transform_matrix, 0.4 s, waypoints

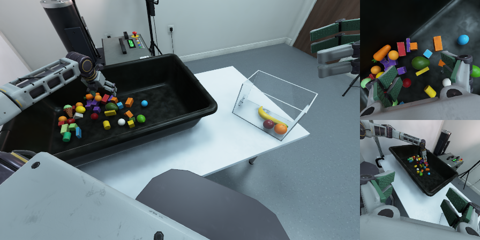R 510 -91 550, -1 85 -52, 100 -1 -4, 112. L 546 690 161, 32 15 -94, 41 -91 0, 99. Camera 97 34 705, 60 27 -75, 41 -91 0
right matrix: 0.043 0.999 -0.011 0.510 0.525 -0.013 0.851 -0.091 0.850 -0.043 -0.525 0.550; gripper: 0.112
left matrix: 0.856 0.408 0.318 0.546 0.381 -0.913 0.146 0.690 0.350 -0.004 -0.937 0.161; gripper: 0.099

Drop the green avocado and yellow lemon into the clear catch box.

right matrix: 0.042 0.999 -0.011 0.510 0.524 -0.013 0.852 -0.091 0.851 -0.042 -0.524 0.550
left matrix: 0.877 0.371 0.305 0.535 0.334 -0.928 0.167 0.695 0.345 -0.044 -0.938 0.127; gripper: 0.095
